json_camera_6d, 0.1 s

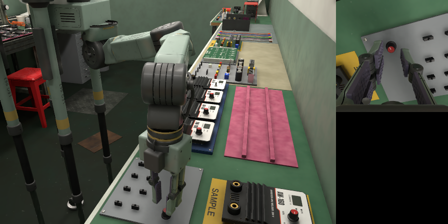R -5 173 563, 0 89 45, -86 -24 46, 28. Base. Camera 1264, 0 -89 -45
{"arm": {"position": [-0.005, 0.173, 0.563], "rotation": [-0.516, 0.386, -0.765, -0.856, -0.237, 0.459], "gripper": 0.028}, "base": [0.000, 0.000, 0.000]}

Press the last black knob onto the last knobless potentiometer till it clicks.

{"arm": {"position": [-0.005, 0.178, 0.565], "rotation": [-0.518, 0.382, -0.766, -0.856, -0.234, 0.462], "gripper": 0.027}, "base": [0.000, 0.000, 0.000]}
